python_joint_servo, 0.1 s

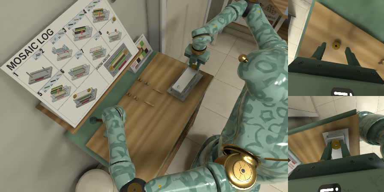R joints 115 52 -96 126 -118 107 -48, 429 -204 108, 0 0 -100, -100 5 0, 27. L joints 117 50 -110 96 -120 88 36, 594 298 72, 21 7 -98, 25 -97 -2, 62. Torso joints 209. Base. Camera 248 451 972, 32 -38 -87, -84 -54 -7
right.servo_j([2.002, 0.914, -1.668, 2.203, -2.052, 1.872, -0.836])
right.gripper.move(0.027)
left.servo_j([2.042, 0.865, -1.917, 1.677, -2.096, 1.530, 0.628])
left.gripper.move(0.062)
torso.move(0.209)
base.move(0.000, 0.000, 0.000)

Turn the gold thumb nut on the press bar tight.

right.servo_j([1.947, 0.912, -1.608, 2.200, -2.092, 1.920, -0.354])
right.gripper.move(0.019)
left.servo_j([2.042, 0.865, -1.917, 1.676, -2.096, 1.529, 0.627])
